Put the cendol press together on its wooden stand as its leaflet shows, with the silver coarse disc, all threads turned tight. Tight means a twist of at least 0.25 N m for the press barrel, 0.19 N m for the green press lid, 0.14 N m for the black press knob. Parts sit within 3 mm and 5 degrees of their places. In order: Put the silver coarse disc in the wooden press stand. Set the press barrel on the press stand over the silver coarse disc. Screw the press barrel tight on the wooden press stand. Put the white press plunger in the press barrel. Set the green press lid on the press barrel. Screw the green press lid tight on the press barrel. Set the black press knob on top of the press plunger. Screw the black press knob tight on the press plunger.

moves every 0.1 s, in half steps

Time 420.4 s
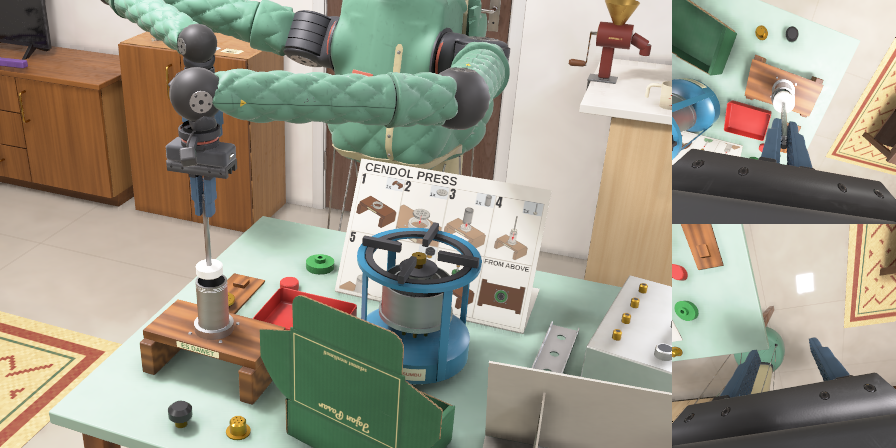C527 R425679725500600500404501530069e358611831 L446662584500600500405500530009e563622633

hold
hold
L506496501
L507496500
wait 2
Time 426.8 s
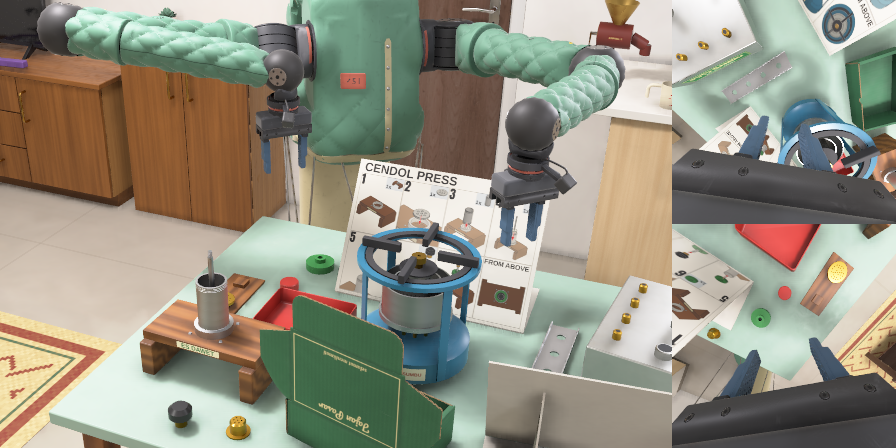C527 R476679673500600500408501461069e356611711 L584672580500600500408500462042e643627693

B498488536
B499492527
B500495515
hold
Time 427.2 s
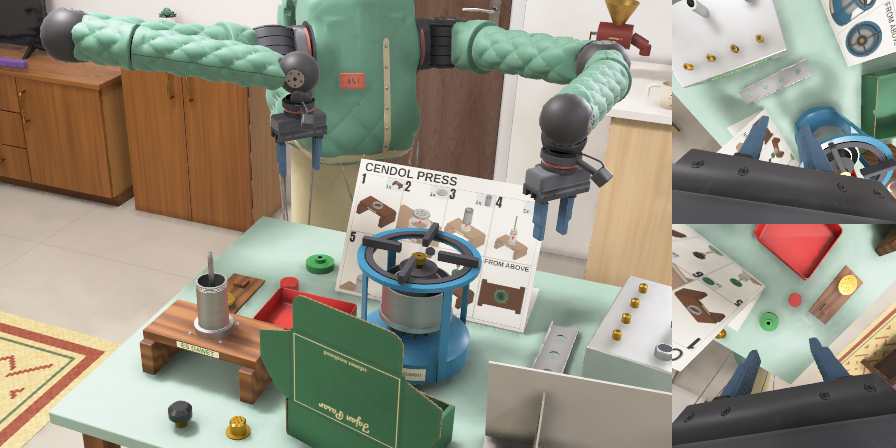C527 R484679670500600500411500453069e362611698 L600672586500600500411500454042e649627703

hold
hold
hold
R502500504
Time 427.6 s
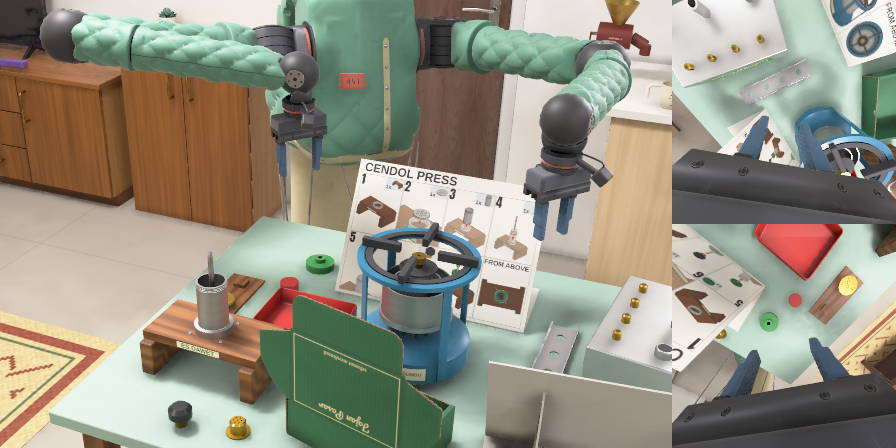C527 R484679670501600500411501453069e362611698 L600672586500600500411500454042e649627703

R506508506500498500506
R515524514500494500500 L501498503
R524544522500490500514
R533568531499484502500e538508455
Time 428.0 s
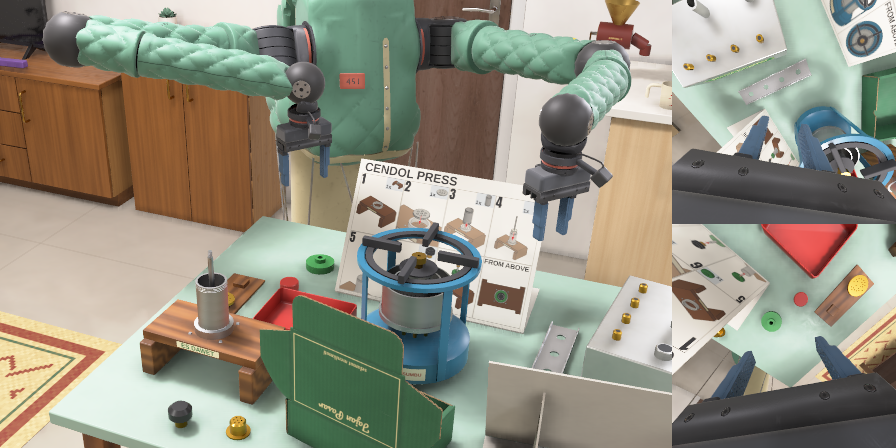C527 R488687673500600500414500449084e364613695 L599672586500600500411500454042e648627703

R540590538499482502505e550512444
R538604534500484500500e551522442
R529608529500486500500e545536445
R518608517498490499500e539544454
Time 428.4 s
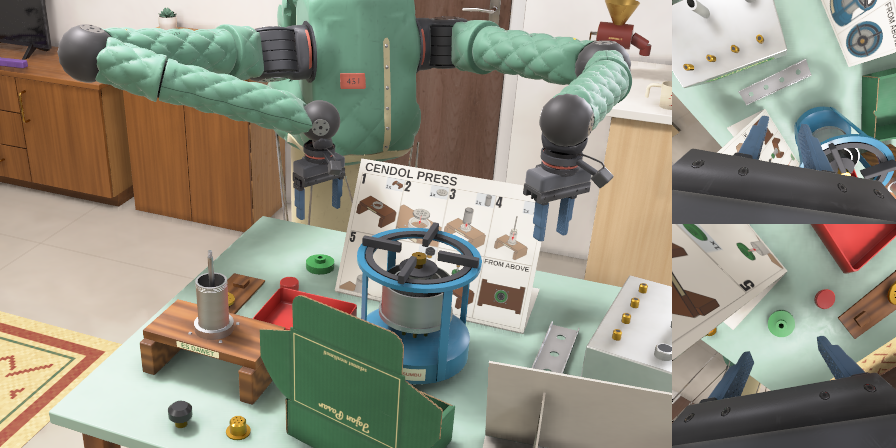C527 R495711679499600500421500439089e374617683 L599672585500600500411500454042e648627703

R508606510e530546462
R501588505e522544471
R502562504e512548479
R502536504e504548489
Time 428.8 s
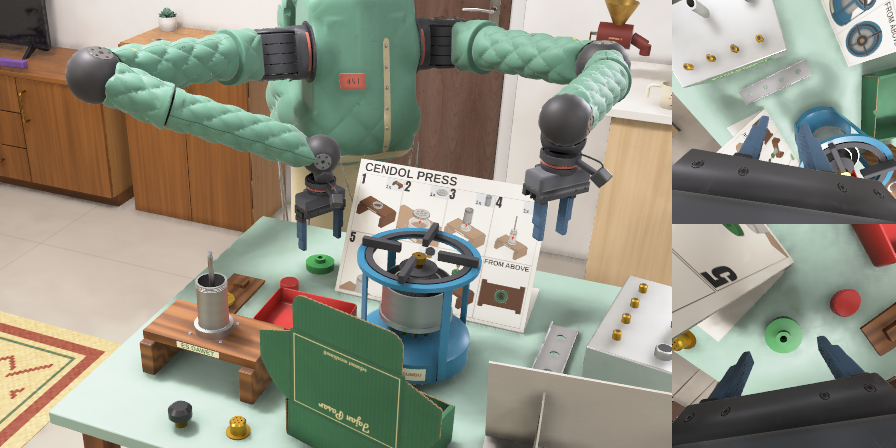C527 R495729680500600500421500438089e379626677 L599672586500600500411500454042e648626703

R501512503e498534496
R501502503e499518497
hold
hold
